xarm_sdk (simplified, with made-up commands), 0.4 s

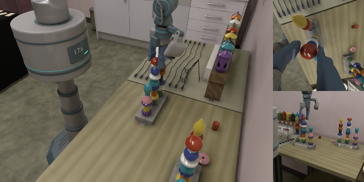R 575 28 270, 0 0 -100, 86 -51 0, 54. Base. Camera 829 -688 731, -36 69 -62, 89 46 0
arm.set_servo_cartesian([574.8, 27.6, 269.9, -180.0, 0.1, 59.2])
arm.set_gripper_position(506)
base.move(0.0, 0.0, 0.0)

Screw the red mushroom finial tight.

arm.set_servo_cartesian([576.7, 49.8, 270.2, -180.3, 0.0, 109.6])
